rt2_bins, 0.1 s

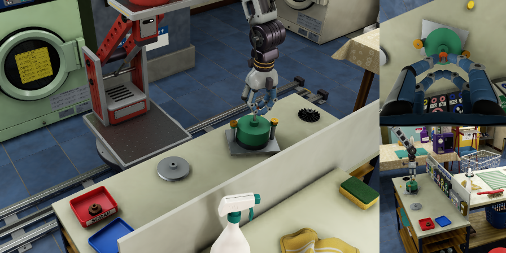R 796 24 155, 0 1 -100, 26 97 1, 13, tips 18 -13 147, 18 16 147, -18 5 143, -18 -5 143. Base. Camera 1548 -766 911, -65 45 -61, 57 82 0

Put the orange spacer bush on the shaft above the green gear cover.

0 128 128 117 128 128 128 255 128 128 128 128 128 128 128 128 128 128 128 128 128 128 128
